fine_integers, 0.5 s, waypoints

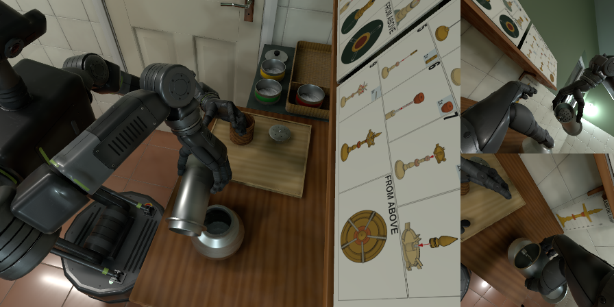R 498 -40 240, -25 -28 -92, 94 14 -30, 60, tips 16 11 124, 21 86 125, 4 86 125, -12 84 122, -28 81 109. L 492 119 212, 8 -100 2, -87 -8 -49, 96, tips 15 10 124, 21 -104 125, 4 -105 126, -12 -105 122, -28 -103 103. Base. Camera 643 -343 760, -14 58 -80, 97 26 2
49838,-3963,23993,-19637,-23578,6075,6025,1553,1059,12448,2135,8560,12541,439,8609,12548,-1231,8443,12181,-2753,8145,10928,49179,11940,21213,9861,-15372,16431,9600,1481,1012,12362,2105,-10386,12487,440,-10487,12562,-1235,-10468,12163,-2791,-10285,10308,0,0,0

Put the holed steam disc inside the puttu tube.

51125,-5089,25261,-18749,-21908,825,4539,1781,5360,11244,1994,6109,12170,444,7128,12308,-1132,7848,12130,-2751,8150,10925,51663,23067,17223,12062,-16982,11946,9600,1486,1013,12402,2110,-10384,12500,444,-10483,12566,-1230,-10472,12159,-2788,-10300,10339,4,-4,-2
